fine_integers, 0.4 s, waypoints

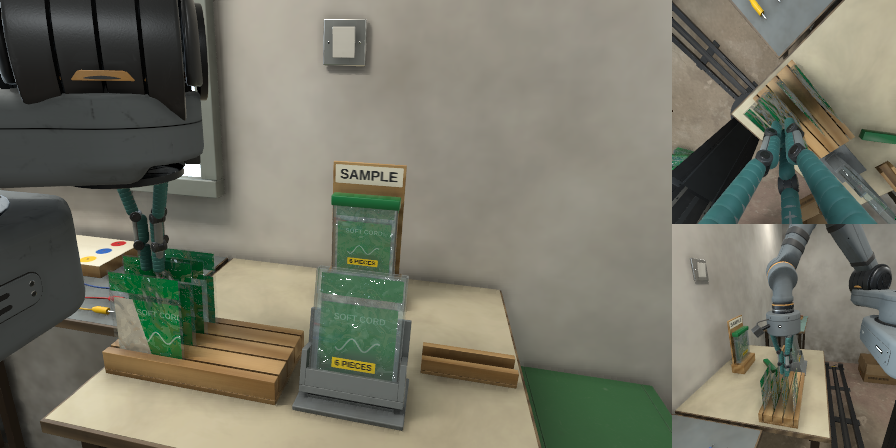R 395 33 969, -4 1 -100, 100 -2 -4, 7. Camera -135 -344 1233, 93 19 -32, 21 -98 2
39457,3331,96878,-22240,-21750,313,672

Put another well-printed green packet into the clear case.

40105,2702,112493,-22150,-21759,381,0
